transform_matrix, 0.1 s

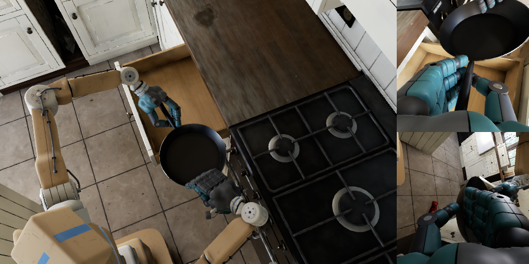R 491 178 844, -47 76 -45, 17 57 80, 11, tips 0 -22 180, 43 14 184, 14 14 184, -14 14 184, -43 14 184. L 499 480 843, 43 -61 -67, -90 -37 -24, 0, tips 0 16 176, 43 2 181, 14 2 182, -14 2 182, -43 2 181. Camera 383 -204 2164, 13 41 -90, 92 -38 -4
right matrix: -0.867 0.169 -0.468 0.491 -0.299 0.574 0.762 0.178 0.398 0.801 -0.448 0.844; gripper: 0.011; thumb: 0.000 -0.022 0.180; index: 0.043 0.014 0.184; middle: 0.014 0.014 0.184; ring: -0.014 0.014 0.184; little: -0.043 0.014 0.184
left matrix: 0.100 -0.899 0.427 0.499 -0.699 -0.369 -0.613 0.480 0.708 -0.237 -0.665 0.843; gripper: 0.000; thumb: 0.000 0.016 0.176; index: 0.043 0.002 0.181; middle: 0.014 0.002 0.182; ring: -0.014 0.002 0.182; little: -0.043 0.002 0.181

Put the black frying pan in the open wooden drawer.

right matrix: -0.869 0.169 -0.465 0.491 -0.297 0.574 0.763 0.178 0.396 0.801 -0.449 0.844; gripper: 0.026; thumb: 0.000 -0.031 0.180; index: 0.043 0.024 0.184; middle: 0.014 0.024 0.184; ring: -0.014 0.024 0.184; little: -0.043 0.024 0.184
left matrix: 0.096 -0.904 0.416 0.498 -0.687 -0.362 -0.630 0.477 0.720 -0.226 -0.656 0.845; thumb: 0.000 0.005 0.172; index: 0.043 0.007 0.179; middle: 0.014 0.006 0.179; ring: -0.014 0.007 0.179; little: -0.043 0.007 0.179
